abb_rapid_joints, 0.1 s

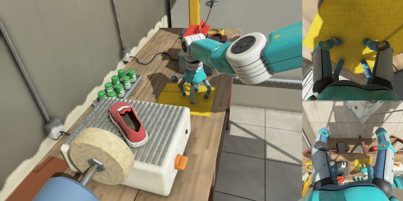R joints 94 15 -59 92 94 -103 6, 352 50 1158, 0 0 -100, 0 100 0, 126, tips 0 -73 123, 72 0 123, 0 72 123, -72 0 123. L joints 46 41 -40 51 -120 79 56, 546 422 838, 1 0 -100, 69 72 1, 70, tips 0 41 123, 41 0 123, 0 -42 123, -41 0 123. Torso joints 539. Camera -120 839 1394, 77 -27 -58, -41 -90 -12
T_ROB_R: MoveAbsJ [94.5,15.4,-59.1,92.0,94.0,-103.3,6.0], vmax, fine, tool0;
T_ROB_R: g_MoveTo 126.1;
T_ROB_R: Set_thumb [0.0,-72.5,123.2];
T_ROB_R: Set_index [72.4,0.0,123.3];
T_ROB_R: Set_middle [0.0,72.4,123.3];
T_ROB_R: Set_ring [-72.4,0.0,123.3];
T_ROB_L: MoveAbsJ [46.2,41.4,-40.4,50.8,-119.6,79.4,55.5], vmax, fine, tool0;
T_ROB_L: g_MoveTo 69.8;
T_ROB_L: Set_thumb [0.0,41.4,123.0];
T_ROB_L: Set_index [41.4,0.0,123.2];
T_ROB_L: Set_middle [0.0,-41.8,123.3];
T_ROB_L: Set_ring [-41.4,0.0,123.3];
Set_torso [539.0];

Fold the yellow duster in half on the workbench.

T_ROB_L: MoveAbsJ [46.4,41.1,-40.5,50.1,-119.7,79.1,55.2], vmax, fine, tool0;
T_ROB_L: g_MoveTo 70.1;
T_ROB_L: Set_thumb [0.0,41.6,123.1];
T_ROB_L: Set_index [41.3,0.0,123.4];
T_ROB_L: Set_middle [0.0,-41.2,123.6];
T_ROB_L: Set_ring [-41.5,0.0,123.5];
